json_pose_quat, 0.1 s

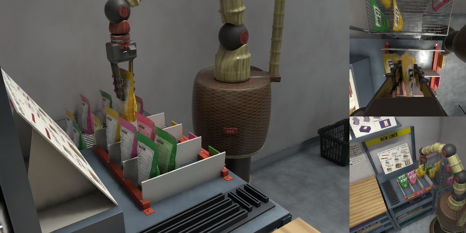R 441 -373 217, -1 0 -100, -70 71 1, 28. Base. Camera 1493 -21 600, -90 -15 -40, -15 99 -3
{"arm": {"position": [0.441, -0.373, 0.217], "rotation": [0.005, 0.378, -0.926, -0.002], "gripper": 0.028}, "base": [0.000, 0.000, 0.000]}

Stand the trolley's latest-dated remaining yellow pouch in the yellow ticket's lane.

{"arm": {"position": [0.465, -0.362, 0.175], "rotation": [0.001, 0.379, -0.926, -0.003], "gripper": 0.027}}
